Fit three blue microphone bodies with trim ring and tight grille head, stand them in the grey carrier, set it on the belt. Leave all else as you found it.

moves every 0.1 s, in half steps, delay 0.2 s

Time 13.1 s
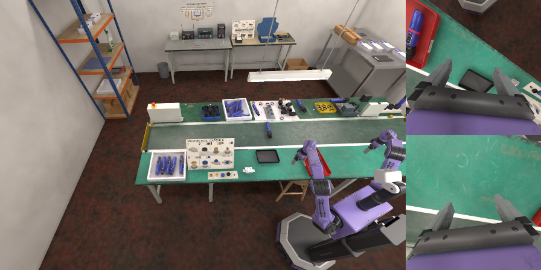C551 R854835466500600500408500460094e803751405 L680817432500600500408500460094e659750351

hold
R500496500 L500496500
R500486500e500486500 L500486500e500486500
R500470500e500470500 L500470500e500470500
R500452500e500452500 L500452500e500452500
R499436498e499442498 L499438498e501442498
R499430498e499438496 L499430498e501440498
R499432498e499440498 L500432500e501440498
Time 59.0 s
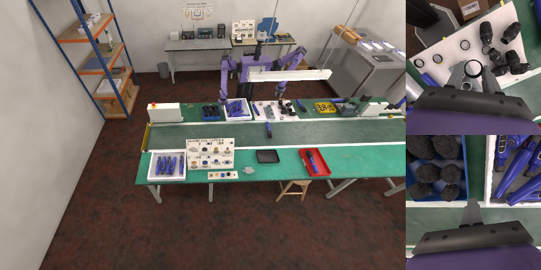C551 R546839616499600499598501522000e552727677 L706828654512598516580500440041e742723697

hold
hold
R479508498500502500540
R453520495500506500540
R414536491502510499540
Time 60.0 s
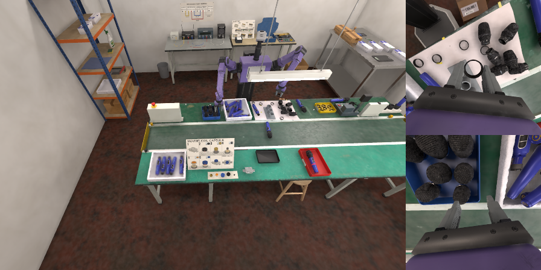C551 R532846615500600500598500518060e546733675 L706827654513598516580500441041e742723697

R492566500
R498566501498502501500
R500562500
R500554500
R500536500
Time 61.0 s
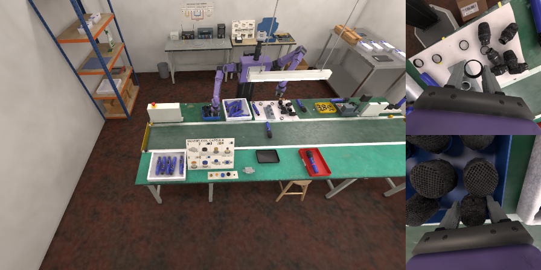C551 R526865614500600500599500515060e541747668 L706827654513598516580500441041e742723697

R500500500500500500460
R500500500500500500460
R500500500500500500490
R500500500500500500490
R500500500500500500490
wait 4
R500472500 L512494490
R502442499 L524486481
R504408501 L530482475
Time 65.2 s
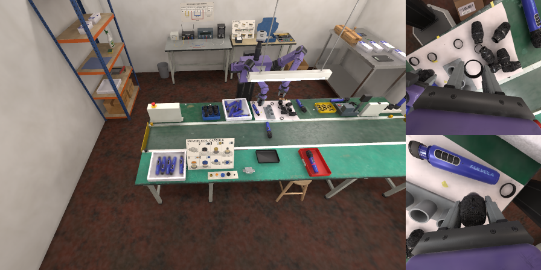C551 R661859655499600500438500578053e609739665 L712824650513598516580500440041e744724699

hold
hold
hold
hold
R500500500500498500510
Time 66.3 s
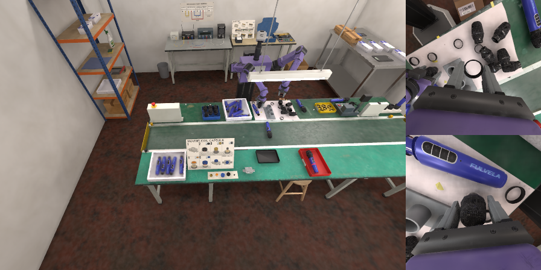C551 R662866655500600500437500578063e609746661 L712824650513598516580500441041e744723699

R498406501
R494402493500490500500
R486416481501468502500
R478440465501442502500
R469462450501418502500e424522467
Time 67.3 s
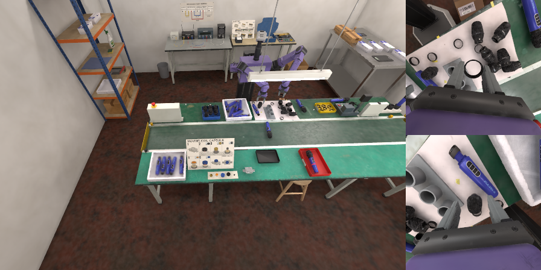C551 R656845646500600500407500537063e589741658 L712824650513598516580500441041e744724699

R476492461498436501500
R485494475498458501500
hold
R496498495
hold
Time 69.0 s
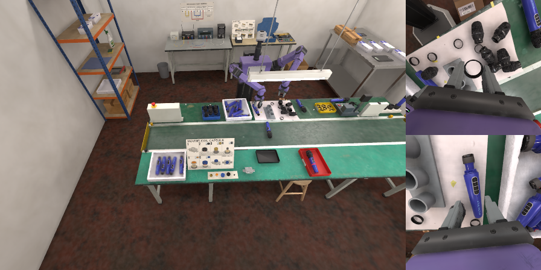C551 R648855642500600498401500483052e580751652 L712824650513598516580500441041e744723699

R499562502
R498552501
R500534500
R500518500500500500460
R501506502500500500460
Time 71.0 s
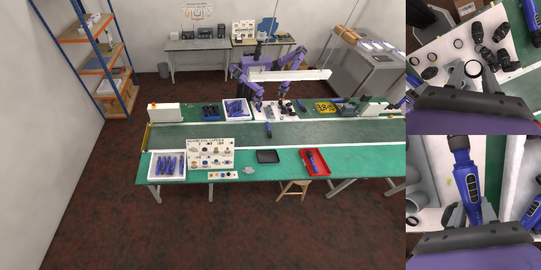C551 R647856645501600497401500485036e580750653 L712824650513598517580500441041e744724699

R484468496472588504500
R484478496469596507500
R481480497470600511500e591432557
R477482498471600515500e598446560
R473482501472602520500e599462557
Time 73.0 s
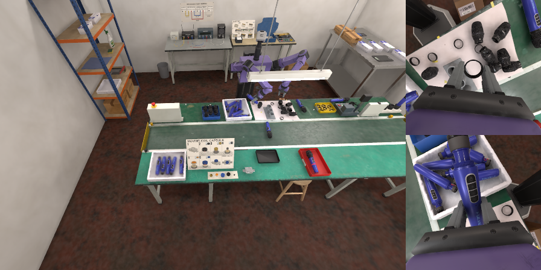C551 R633837648441579514523500597036e606739664 L712824650512598517580500440041e755735698

R484488517513586525500e489542470 L415458478e445470453
R482486518518596526500e485542469 L382442471e417452442
R484486517522598525500e480538472 L362432466e398444440
R488486516525600522500e471534473 L351424467501502502500e386446443
R492486515528600519500e456530471 L351420472e383452452
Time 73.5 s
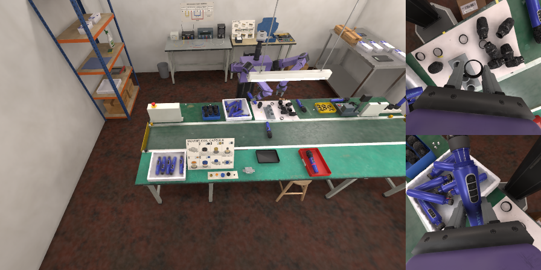C551 R631835650443571541558500582036e605744660 L702819647513598516580499441041e753737691

R496484514532600516500e440526471 L351416474e380458459
R498484509532600512500 L352412477e379462468
R500484506533602507500 L353408479e377468477
R501486504534602501500 L354408483e374474482
R501486502534602496500 L353414486500502500500e369484485
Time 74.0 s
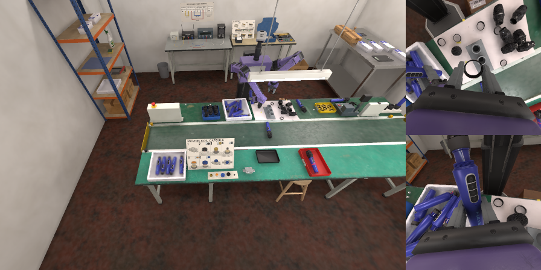C551 R629833653477554581596500527036e597749655 L673803641513598517580500440041e730728681

R501484498533602491500 L346438492e365498484
R502484493532602487500 L339470498e360514482
R501482487529600484500 L341508504e368534475
R500484485526600480500 L352534507499502502500e381546476
R499484482523600477500 L382542509e405546481
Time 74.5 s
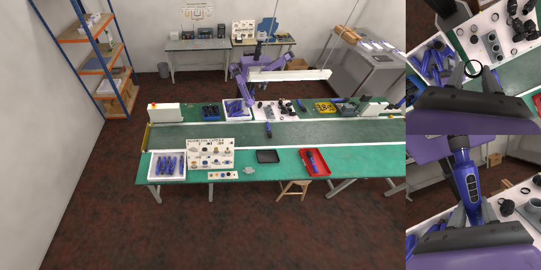C551 R630830653538534586591500460036e575750653 L644788638514598517579500439041e704725678

R496486480520600474500 L415536508
R497490476517598472500 L452522505
R497494474513592473500e388528553 L478512502
R497498476509574479500
R499500482504554484500
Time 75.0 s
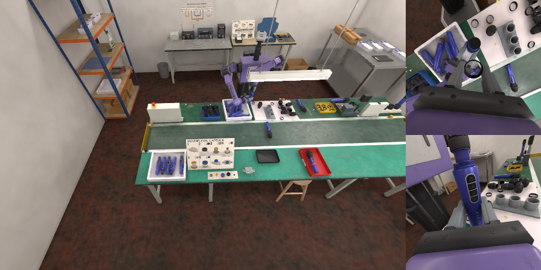C551 R629827649588512545546500411036e550751660 L622794639513598517579500438041e685733674

R499502488 L502500499
R501502496499514496500
R499500498
hold
hold
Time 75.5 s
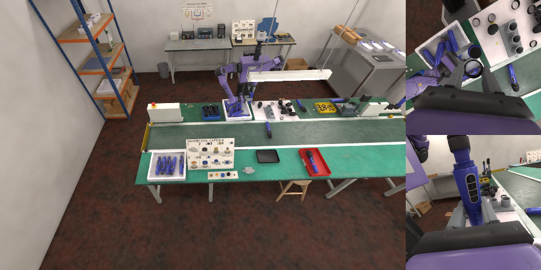C551 R629827646599501511511500401036e538756666 L621795639513598516579500439041e685733674

L516504518
L528512534
L532524541
L527536536
L517546522
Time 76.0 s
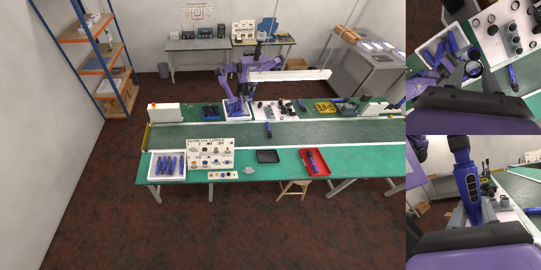C551 R629827646599500511511500401036e537756667 L622795641513598516579500439041e687731675

L507552510
L501556504e503518482
L500548500
L502532499
R502496501499500498500 L502522501500500500512
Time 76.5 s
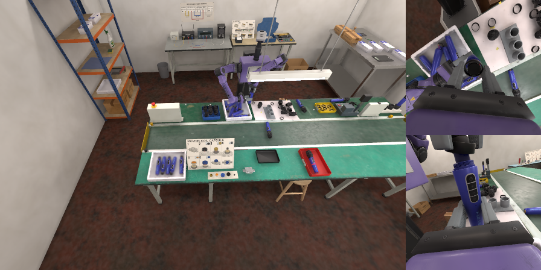C551 R629827646599501511511500401036e538756667 L625804645513598516579500438041e691731674

hold
L500504500
hold
L500494500
L500474500
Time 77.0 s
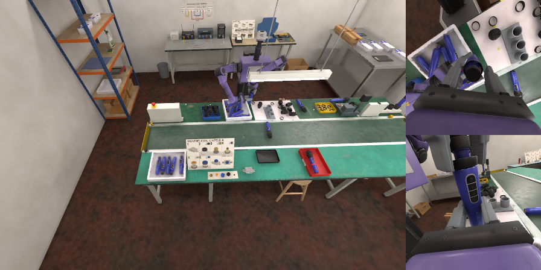C551 R629827646599500510510500401036e537756666 L625808645513598516579500438054e691732672

L500450500
L500420500
L507406502
L534416511499500502500e543464525
L571444522497498503503e582460527
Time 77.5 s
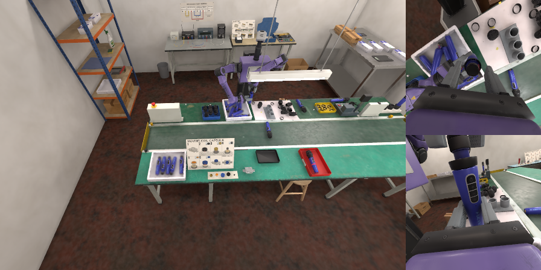C551 R629827646599500510510500401036e537756666 L625800645513598516579500439054e691730674

L609478532493498506500e623462530
L631512538491498507504e643470534
L627554537490498507500e636490526
L607592534490498507500e616510513
L579626523491498507500e583526493
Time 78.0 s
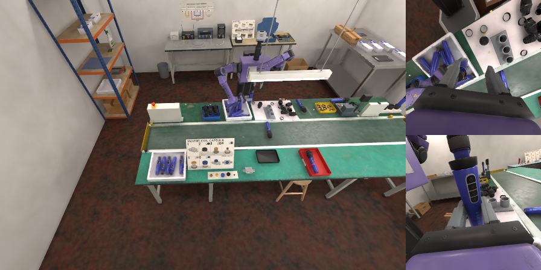C551 R629827646599500510510500401036e537756666 L641793650509599512580500439059e707723680

L557646517491500507503e557536480
L543654513491500507500e535540469
L539656512490500507500e521544465
L534650511490498507500e512544463
L532640512490498507500e504542463
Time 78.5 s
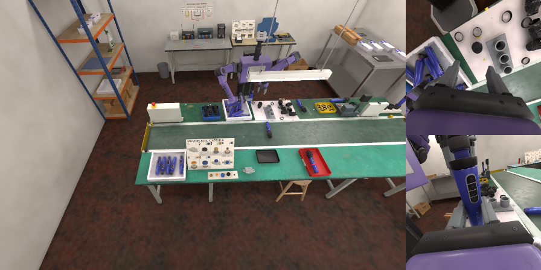C551 R629827646599500510510500401036e537756667 L656818654505600506580500440062e724727679

L526614509
L519584507495500505503
L511550503
hold
L502508501498500501500
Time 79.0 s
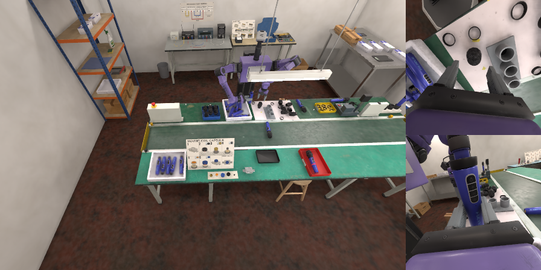C551 R629827646599500510510500401036e537756666 L661842655501600501581500441065e725735673

hold
hold
hold
hold
hold
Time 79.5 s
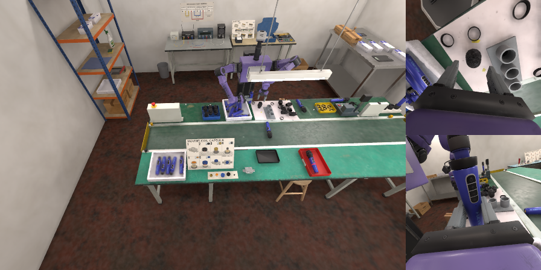C551 R629827646599500510510500401036e537756666 L661844656500600500581500441065e724735672

L499518498500500500495
L499538496
L499556496
L499562496e480532472
L499562498e482534474
L499562498e480536474
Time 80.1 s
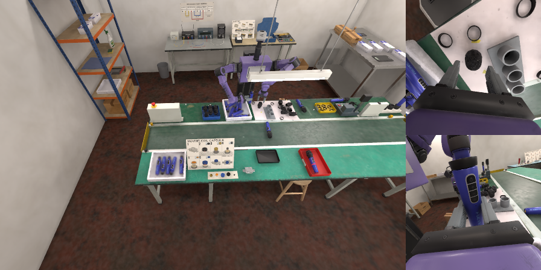C551 R629827646599500510510500401036e537756666 L661849655500600500581500441060e722737670

L500562500e479534477
L500560500e477534477
L500554500
L502546499
L501530502
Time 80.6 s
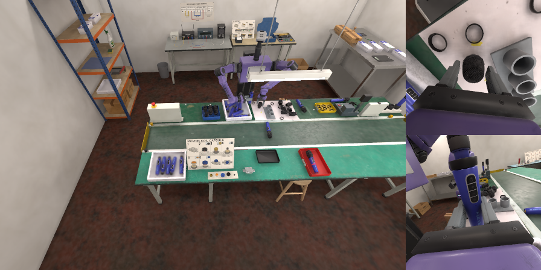C551 R629827646599500510510500401036e537756667 L661861655500600500581500441060e718744665

L501516502498500501460
L501506502498500501460
L500502500500500500460
L500500500500500500490
L500496500500500500490
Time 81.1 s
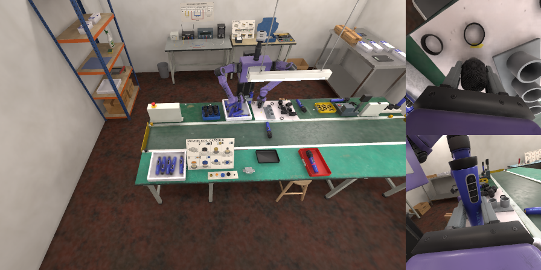C551 R629827646599500510510500401036e537756667 L661866655500600500581500441051e715748663

L500476500500500500490
L500450500
L500420500e535456529
L500400500e542448538
L496388499e547446543
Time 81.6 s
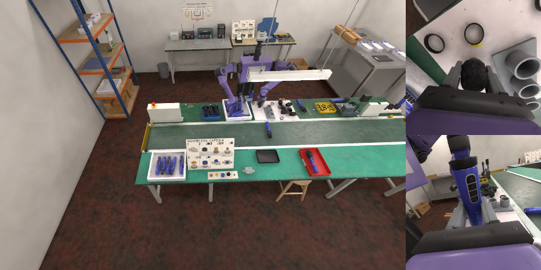C551 R629827646599500510510500401036e537756667 L661862655500600500581500441051e716746664

L493384498500496500500e538446545
L486388496500470500500e520442548
L484392494500442500500e502436551
L477394492502414499500e482430555
L473394491502402499500e473430558
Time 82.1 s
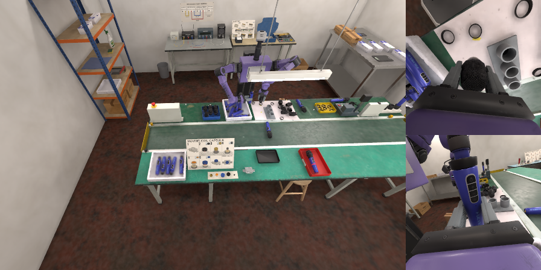C551 R629827646599500510510500401036e537756666 L660841654500600499584500446051e724735672

L468394488502396499500e466432562
L465394487500394500500e462436563
L463396486500394500500e455442563
L461396486500394500500e451446562
L456400485500394500500e445454561
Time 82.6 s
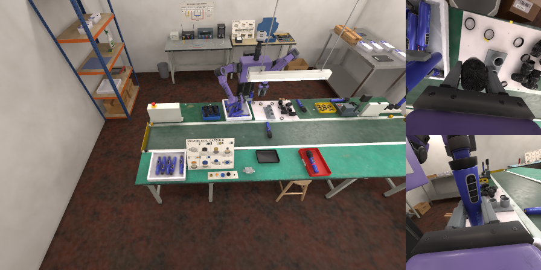C551 R629827646599500510510500401036e537756666 L655820652500600500599500510051e719722683

L453400482500394500500e438460559
L446406480500394500500e436470547
L442410477501394502500e440482531
L435426477501398502500e433490521
L433440475500406500500e427496514
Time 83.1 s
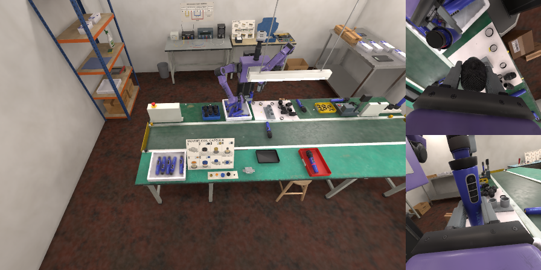C551 R629827646599500510510500401036e537756666 L646801649501600500568500573051e708713695

L442460477500426500500e430500511
L455474482500446500500e446504507
L472486489498468501500e470504504
Le487502504
hold
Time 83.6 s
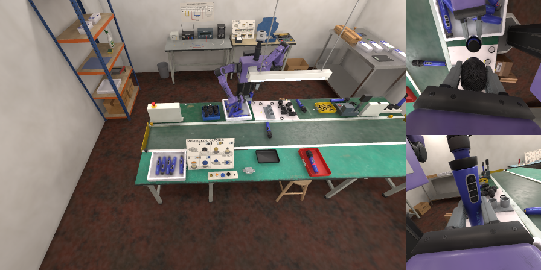C551 R629827646599500510510500401036e537756666 L634791644500600500520499598051e695712698

hold
hold
hold
L483502505
L467504507
L455508509502500501500
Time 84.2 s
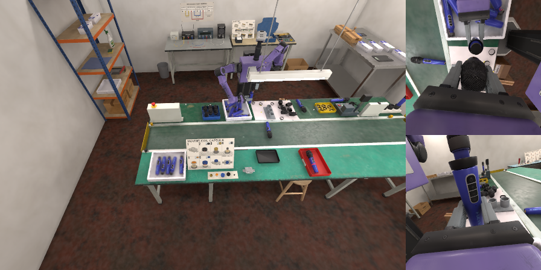C551 R629827646599500510510500401036e537756667 L633790644500600500515500599051e693712698

L455510509
L468514505
L483518505
L496518501
L501518502
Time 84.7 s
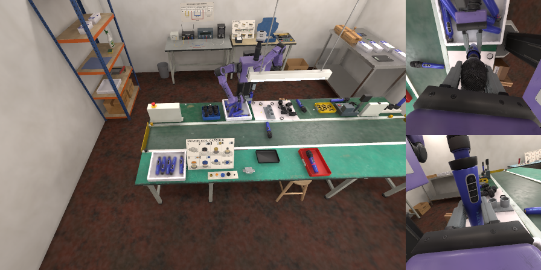C551 R629827646599500510510500401036e537756667 L626792645500600501515499599051e688714697

L500514500
hold
hold
hold
hold
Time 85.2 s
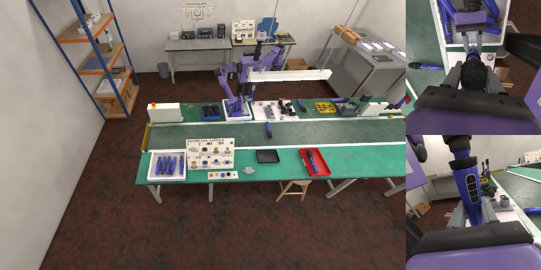C551 R629827646599500510510500401036e537756667 L626795645500600501515499599051e687714697

L502506501
L502514501
L502522501
L502524501
L500524500
L500520500
L498518501
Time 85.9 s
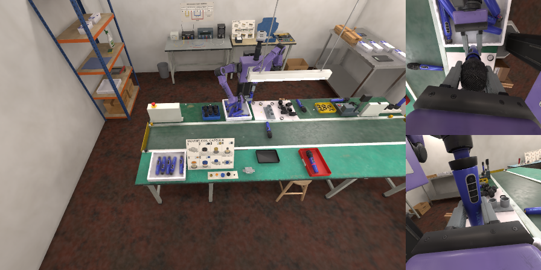C551 R629827646599500510510500401036e537756667 L626798645500600501515499599051e686715696

L498516501
L501514502
L501514502
L501514502
R502494501 L501514502500508500500
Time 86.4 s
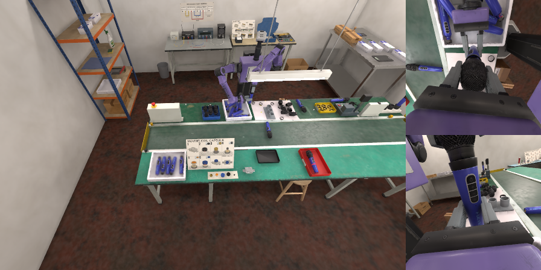C551 R629828646599501510510501401036e537756666 L626801645500600501515499599051e685715696

L501512502500546500500e518508476
L501510502498590501500e536514459
L500510500499626502500e548520443
L502506499501642502500e551526440
L502506499501646502500
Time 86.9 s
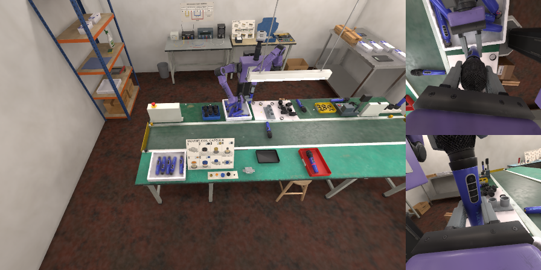C551 R629827646599500510510500401036e537756666 L626802645500600500532500595051e687716693

L500506500501648502500e551538438
L501504502501650502500
L501504502501650502500e547550437
L501504502501650502500
L500506500501650502500e539558441
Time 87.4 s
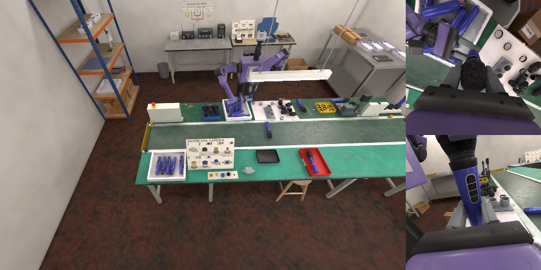C551 R629827646599501511511500401036e538756666 L626802645500600500596500527051e697722682

L500506500501650502500
L500506500501650502500e532566445
L502504501501650502500
L502504501501650502500e526570451
L502504501501650502500
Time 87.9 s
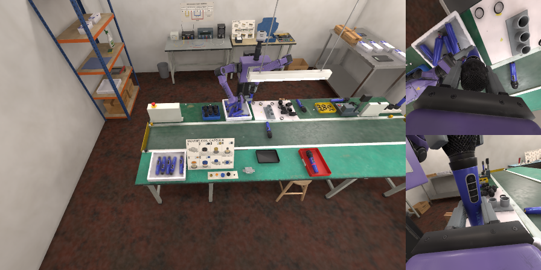C551 R629827646599501510510500401036e538756666 L626802645500600501574501433051e704732672

L502506501500650500500e515572458
L500506500500648500500
L500506500500648500500e507576465
L502504499500650500500
L502504499500650500500e502578470
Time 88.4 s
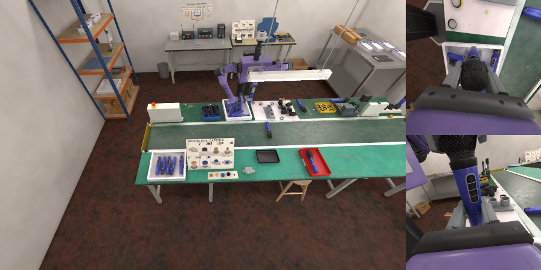C551 R629827646599501510510500401036e538756666 L626802645500600500483500401051e708744663

L502504499500650500500
L502506499502650499500e493578477
L502506499502650499500
L502506499502650499500e491578484
L502506499500650500500
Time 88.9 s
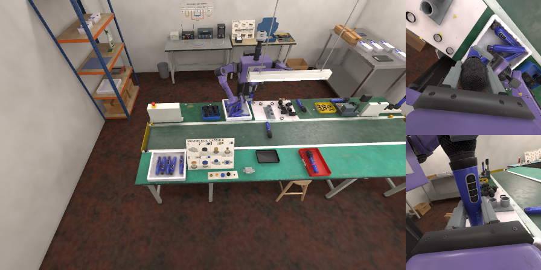C551 R629827646599500510510501401036e537756666 L626802645500600500408500461051e708758658

L502504499500650500500e485576490
L502504499500650500500
L499504498500648500500e484550496
L499506498501648502500e491530498
L499506498501650502500e496514499
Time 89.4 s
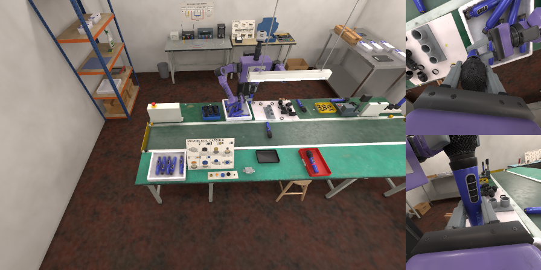C551 R629827646599500510510501401036e537756666 L626802646500600500418500557051e706771656

L500504500501650502500e496512499
L500504500500650500500
L501504502500650500500
L500506500501642502500
L500506500501606502500
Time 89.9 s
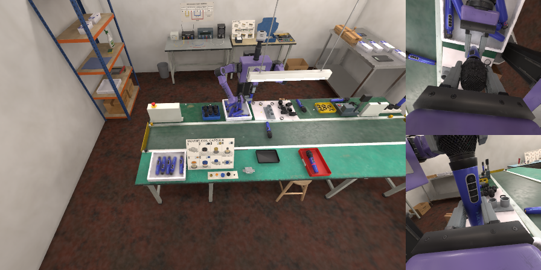C551 R629827646599500510510501401036e537756666 L626802645500600500503500600051e704775655

hold
L501504502500526500500
L501504502
hold
hold
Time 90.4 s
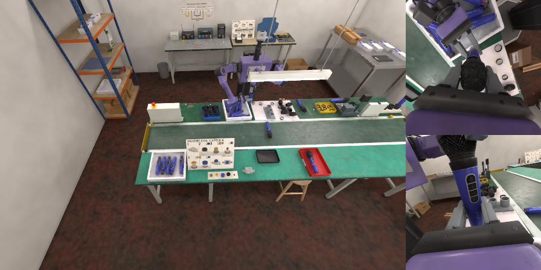C551 R629827646599500510510500401036e538756666 L626803645499600500563500577051e702781656

L500504500502500499510
hold
hold
hold
L501500502500478500500
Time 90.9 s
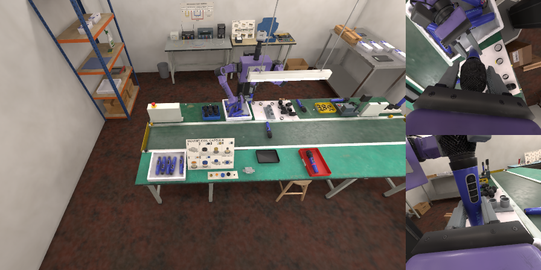C551 R629827646599500510510500401036e538756666 L626803645500600500564500577061e702782656

L501500502500436500500e512480499
L500500500500394500500
L500500500500368500500e518454499
L500498500500358500500
L500498500500356500500
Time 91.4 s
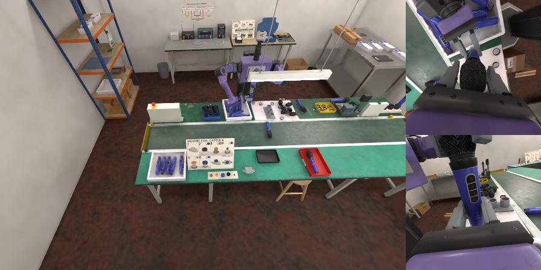C551 R629827646599500510510500401036e537756666 L626803645500600501543499590061e703779655

L498500501501356502500e518438505
L498500501501356502500
L498498501501356502500e513440511
L500498500500356500500
L500498500500356500500e509434516
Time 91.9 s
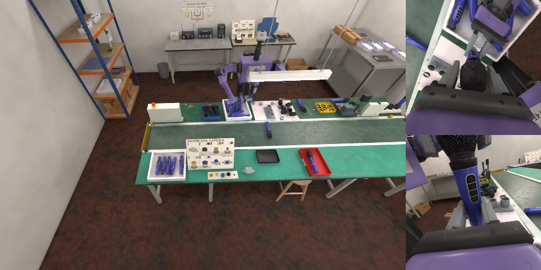C551 R629827646599500510510500401036e537756666 L626803645499600500450499587061e707767656

L499498498500356500500
L500500500500356500500e502434520
L500500500500356500500
L500500500500356500500e497436526
L500498500501356502500
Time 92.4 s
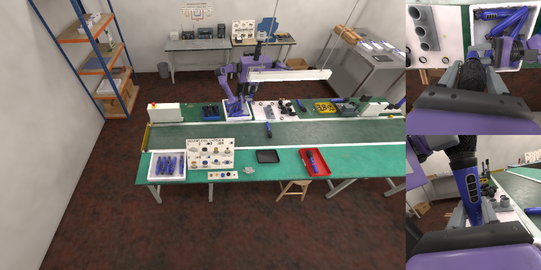C551 R629827646599500510510500401036e537756666 L625803645499600499400499507061e708754659

L500498500501356502500e490438532
L500498500501356502500
L500498500500356500500e483440536
L500498500502356499500
L500500500502356499500
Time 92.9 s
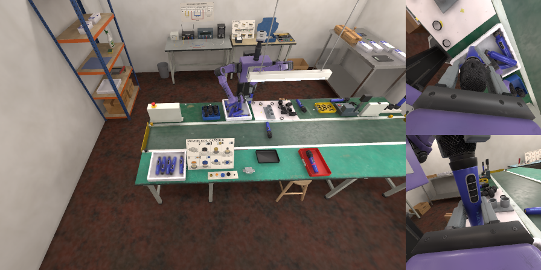C551 R629827646599500510510500401036e537756666 L625803645499600499438499421061e707741665

L500500500502356501500e473442545
L500498500501354502500
L501498502500354500500e470450548
L502498499500356500500
L501500502500356500500
